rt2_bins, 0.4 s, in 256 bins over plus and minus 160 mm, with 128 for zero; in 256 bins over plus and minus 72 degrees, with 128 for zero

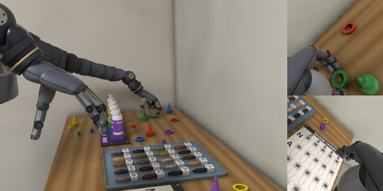R 406 -314 238, 0 0 -100, 96 30 0, 96, tips 15 -12 123, 21 106 124, 4 106 125, -13 107 122, -28 104 102. L 535 661 17, 0 0 -100, -100 -5 0, 43, tips 15 -17 124, 24 -75 125, 6 -75 125, -10 -40 66, -21 -39 59. Base. Camera 573 -849 395, -5 98 -18, 100 4 -5

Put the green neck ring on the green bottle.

0 128 128 128 128 128 128 0 128 128 128 128 128 128 128 128 128 128 128 128 128 128 128 128 128 125 128 128 128 172 128 125 128 128 131 128 129 133 128 128 128 128 128 128 128 128 128 128
